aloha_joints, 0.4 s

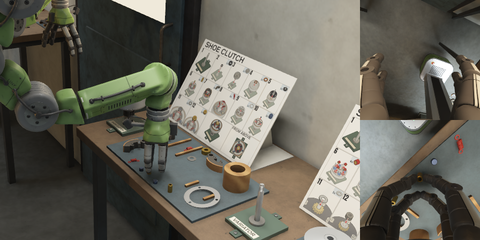R joints 14 -31 59 76 133 130 69, 399 -275 42, 0 0 -100, 64 77 0, 6, tips 18 -11 147, 18 11 147, -18 6 146, -18 -5 146. L joints 34 -11 78 45 60 -148 136, 442 438 168, 0 0 -100, 34 -94 0, 126, tips 18 74 147, 18 -74 147, -18 -74 147, -18 74 147. Torso joints 797. Base. Camera -272 -1279 762, 54 73 -43, 82 -57 5
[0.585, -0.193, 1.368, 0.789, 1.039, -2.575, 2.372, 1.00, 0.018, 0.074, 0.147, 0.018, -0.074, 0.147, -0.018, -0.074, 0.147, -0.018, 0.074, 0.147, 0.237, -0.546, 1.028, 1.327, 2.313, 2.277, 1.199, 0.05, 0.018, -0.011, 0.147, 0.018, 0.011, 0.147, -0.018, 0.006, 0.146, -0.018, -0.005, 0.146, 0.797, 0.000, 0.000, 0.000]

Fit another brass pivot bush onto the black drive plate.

[0.585, -0.191, 1.367, 0.788, 1.038, -2.574, 2.371, 1.00, 0.018, 0.074, 0.147, 0.018, -0.074, 0.147, -0.018, -0.074, 0.147, -0.018, 0.074, 0.147, 0.020, -0.506, 1.158, 1.250, 2.192, 2.446, 1.088, 0.00, 0.018, -0.001, 0.142, 0.018, -0.004, 0.141, -0.018, -0.004, 0.141, -0.018, 0.006, 0.140, 0.797, 0.000, 0.000, 0.000]
